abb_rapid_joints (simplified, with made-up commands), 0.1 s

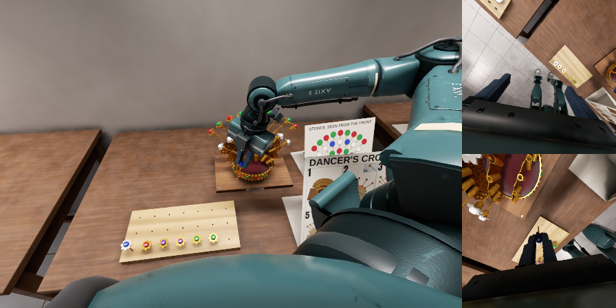R joints 105 74 -117 122 -91 68 -59, 378 -293 223, 7 14 -99, -96 -26 -10, 14. L joints 123 41 -97 92 -65 104 -128, 450 201 485, 0 0 -100, 0 -100 0, 110. Torso joints 457. Base. Head -36 46. Camera 95 -47 636, 57 -41 -72, -58 -81 0
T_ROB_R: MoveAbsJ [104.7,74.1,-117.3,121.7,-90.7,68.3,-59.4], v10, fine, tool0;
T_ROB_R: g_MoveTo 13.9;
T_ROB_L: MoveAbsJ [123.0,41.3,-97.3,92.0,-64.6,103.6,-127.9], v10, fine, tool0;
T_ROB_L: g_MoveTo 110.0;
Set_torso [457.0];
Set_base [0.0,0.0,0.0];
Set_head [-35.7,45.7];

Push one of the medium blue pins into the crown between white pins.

T_ROB_R: MoveAbsJ [107.0,81.5,-114.4,117.7,-85.3,71.3,-70.8], v300, fine, tool0;
T_ROB_R: g_MoveTo 0.0;
Set_head [-35.5,45.6];
